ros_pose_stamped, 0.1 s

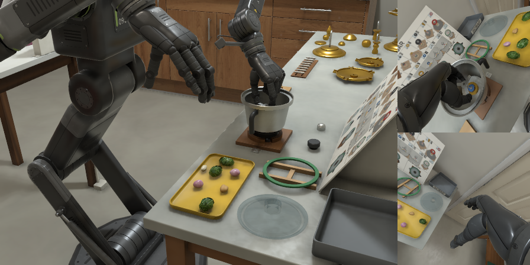R 424 -379 320, 0 0 -100, 100 0 0, 96, tips 15 -12 123, 21 106 124, 4 106 125, -13 107 122, -28 104 102. L 438 75 109, 0 0 -100, -88 47 0, 23, tips 15 -21 124, 15 -72 125, 6 -45 63, -10 -43 56, -22 -42 51. Base. Camera 766 -984 584, -40 80 -46, 90 44 -3
right_pose: {position: {x: 0.4242, y: -0.3795, z: 0.3197}, orientation: {x: -0.707, y: -0.708, z: 0.001, w: 0.001}}
right_gripper: {position: 0.0960}
right_thumb: {thumb_x: 0.0149, thumb_y: -0.0120, thumb_z: 0.1231}
right_index: {index_x: 0.0211, index_y: 0.1056, index_z: 0.1242}
right_middle: {middle_x: 0.0039, middle_y: 0.1063, middle_z: 0.1253}
right_ring: {ring_x: -0.0125, ring_y: 0.1067, ring_z: 0.1216}
right_little: {little_x: -0.0282, little_y: 0.1044, little_z: 0.1022}
left_pose: {position: {x: 0.4382, y: 0.0751, z: 0.1094}, orientation: {x: -0.515, y: 0.857, z: -0.001, w: 0.001}}
left_gripper: {position: 0.0228}
left_thumb: {thumb_x: 0.0150, thumb_y: -0.0209, thumb_z: 0.1245}
left_index: {index_x: 0.0154, index_y: -0.0720, index_z: 0.1253}
left_middle: {middle_x: 0.0062, middle_y: -0.0454, middle_z: 0.0625}
left_ring: {ring_x: -0.0099, ring_y: -0.0429, ring_z: 0.0560}
left_little: {little_x: -0.0220, little_y: -0.0419, little_z: 0.0508}
base: {forward: 0.0000, left: 0.0000, turn_left: 0.000}

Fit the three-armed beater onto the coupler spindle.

right_pose: {position: {x: 0.4242, y: -0.3797, z: 0.3196}, orientation: {x: -0.707, y: -0.708, z: 0.001, w: 0.001}}
left_pose: {position: {x: 0.4383, y: 0.0754, z: 0.1096}, orientation: {x: -0.515, y: 0.857, z: -0.001, w: 0.001}}
left_gripper: {position: 0.0075}
left_thumb: {thumb_x: 0.0165, thumb_y: -0.0349, thumb_z: 0.1215}
left_index: {index_x: 0.0169, index_y: -0.0581, index_z: 0.1223}
left_middle: {middle_x: 0.0062, middle_y: -0.0450, middle_z: 0.0627}
left_ring: {ring_x: -0.0101, ring_y: -0.0425, ring_z: 0.0558}
left_little: {little_x: -0.0214, little_y: -0.0415, little_z: 0.0511}
base: {forward: 0.0000, left: -0.0001, turn_left: 0.000}
